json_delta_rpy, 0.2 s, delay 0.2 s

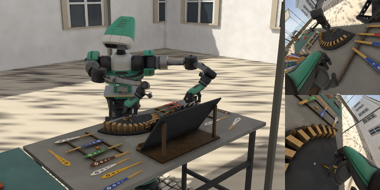R 485 69 48, -13 -6 -99, 42 -91 0, 7, tips 18 31 107, 18 63 108, 6 44 74, -10 40 66, -21 39 59. L 468 466 119, 0 0 -100, -21 98 0, 17, tips 17 -25 107, 17 -69 108, 6 -43 74, -10 -40 66, -21 -39 60. Base. Camera 2430 127 757, -96 1 -28, 1 100 -1

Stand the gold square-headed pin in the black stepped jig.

{}
